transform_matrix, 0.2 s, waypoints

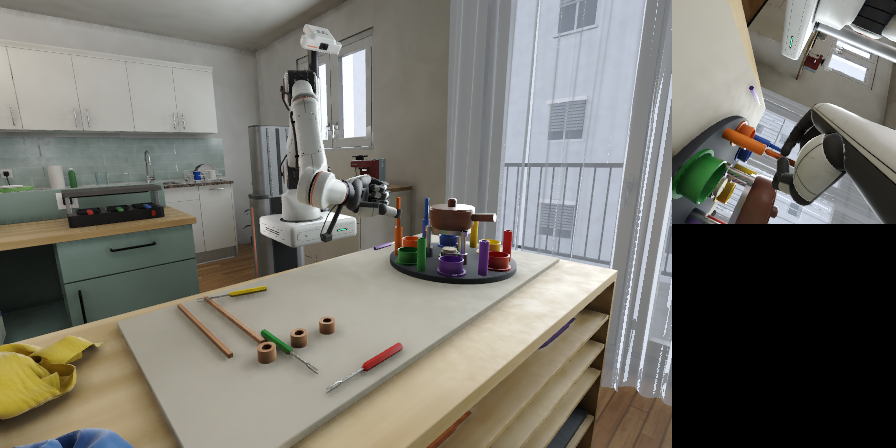R 552 51 147, 46 84 -28, -88 48 0, 0, tips 25 52 155, 26 77 157, 9 64 89, -14 61 80, -31 59 72. Base. Camera 1232 -634 315, -81 55 -20, 57 82 -3
matrix: -0.131 -0.879 0.458 0.552 -0.248 0.476 0.844 0.051 -0.960 -0.003 -0.280 0.147; gripper: 0.000; thumb: 0.025 0.052 0.155; index: 0.026 0.077 0.157; middle: 0.009 0.064 0.089; ring: -0.014 0.061 0.080; little: -0.031 0.059 0.072
base: 0.000 0.000 0.000

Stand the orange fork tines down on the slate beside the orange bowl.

matrix: -0.134 -0.878 0.460 0.552 -0.252 0.479 0.841 0.051 -0.958 -0.004 -0.286 0.137; thumb: 0.025 0.058 0.152; index: 0.027 0.070 0.153; ring: -0.015 0.061 0.079
